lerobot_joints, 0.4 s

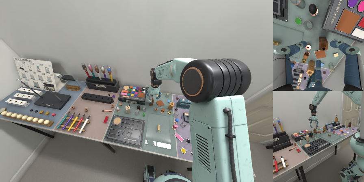R joints -19 35 89 -2 49 33, 511 182 114, -1 1 -100, 98 -21 -1, 74, tips 0 -45 147, 39 22 146, -39 22 146. Torso joints 284. Base. Camera 49 224 713, 65 12 -75, 18 -98 0
{"j1.pos": -19.0, "j2.pos": 35.3, "j3.pos": 88.6, "j4.pos": -2.4, "j5.pos": 49.5, "j6.pos": 32.7, "grip.pos": 52, "thumb_x.pos": 0.0, "thumb_y.pos": -44.8, "thumb_z.pos": 146.7, "index_x.pos": 39.0, "index_y.pos": 22.4, "index_z.pos": 146.4, "middle_x.pos": -38.7, "middle_y.pos": 22.3, "middle_z.pos": 146.1, "t1.pos": 284.5, "forward.pos": 0.0, "left.pos": 0.0, "turn_left.pos": 0.0}

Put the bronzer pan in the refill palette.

{"j1.pos": -10.8, "j2.pos": 39.6, "j3.pos": 87.2, "j4.pos": -1.9, "j5.pos": 46.0, "j6.pos": 24.9, "grip.pos": 52, "thumb_x.pos": 0.0, "thumb_y.pos": -45.0, "thumb_z.pos": 146.7, "index_x.pos": 39.4, "index_y.pos": 22.8, "index_z.pos": 146.3, "middle_x.pos": -38.8, "middle_y.pos": 22.5, "middle_z.pos": 146.1, "t1.pos": 284.4, "forward.pos": -0.2, "left.pos": -0.1, "turn_left.pos": 0.0}
